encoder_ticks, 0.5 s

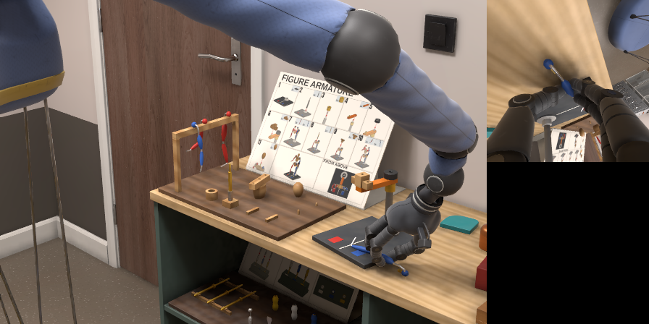R joints 33 69 -63 74 -50 20 -45, 633 -616 31, 15 49 -86, -71 66 26, 9, tips 0 -15 177, 15 12 179, -15 22 178. Torso joints 921. Base. Camera -769 -1289 825, 75 56 -35, 60 -80 -1
2427,2828,1330,2892,1474,2273,1539,9,0,-15,177,15,12,179,-15,22,178,921,0,0,2048

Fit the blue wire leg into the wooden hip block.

2430,2841,1336,2912,1467,2271,1549,0,0,-5,173,15,-4,172,-15,21,178,922,0,0,2048
